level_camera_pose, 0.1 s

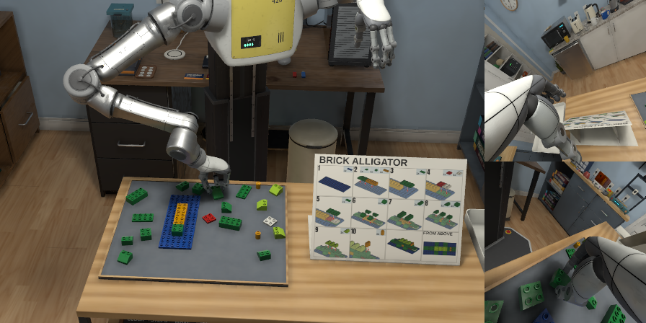R -77 1186 1501, 0 100 0, 93 0 36, 13, tips 15 30 134, 16 71 135, 7 47 75, -11 44 66. L 325 670 1412, 0 100 0, -36 0 93, 104, tips 9 10 133, 25 -112 135, 6 -113 135, -11 -113 131. Base. Camera 1222, 0 58 81, 100 -1 0
R481796625500600500593500536013t500500500i500500500m500500500r500500500 L581667603500600500464500593104t500500500i500500500m500500500r500500500 B500500500

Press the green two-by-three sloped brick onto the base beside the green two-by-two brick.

R480791625500600500593500536000t502526491i504473490m500500498r500501497
